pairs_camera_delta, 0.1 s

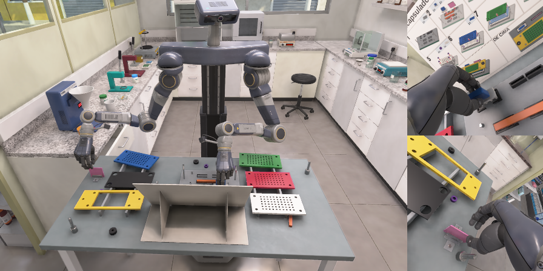R -555 143 1247, 2 85 53, -5 53 -85, 20, tips 15 29 124, 24 65 125, 6 65 126, -10 40 66, -21 39 60. L 77 208 1140, 1 89 45, 5 -45 89, 9, tips 16 -34 125, 24 -58 125, 6 -59 125, -10 -43 56, -22 -42 51. Base. Camera 854, -2 -85 -52

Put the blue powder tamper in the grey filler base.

R: position x=+0 y=+0 z=+0 thumb thumb_x=+0 thumb_y=+0 thumb_z=+0 index index_x=+0 index_y=+0 index_z=+0 middle middle_x=+0 middle_y=+0 middle_z=+0 ring ring_x=+0 ring_y=+0 ring_z=+0 little little_x=+1 little_y=+0 little_z=-1 | L: position x=+0 y=+1 z=+0 rotation rx=+0.5 ry=-0.5 rz=-0.2 grip=-9 thumb thumb_x=+2 thumb_y=-17 thumb_z=-6 index index_x=-2 index_y=+9 index_z=-3 middle middle_x=-1 middle_y=+7 middle_z=-3 ring ring_x=+0 ring_y=+0 ring_z=+0 little little_x=+0 little_y=+0 little_z=+0 | base forward=+0 left=+0 turn_left=+0.0
